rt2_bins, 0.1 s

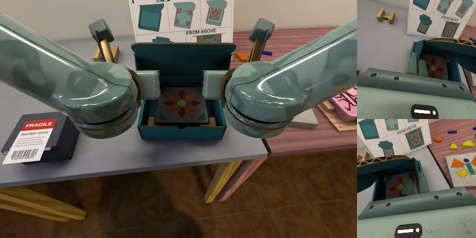R 530 -104 161, 85 -3 -52, -3 -100 1, 13. L 530 92 160, 85 0 -52, 1 -100 1, 3. Base. Head 0 52. Camera 213 0 409, 61 0 -79, 0 -100 0

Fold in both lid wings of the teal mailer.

0 121 124 132 128 133 130 226 128 128 128 128 128 128 247 128 128 128 128 128
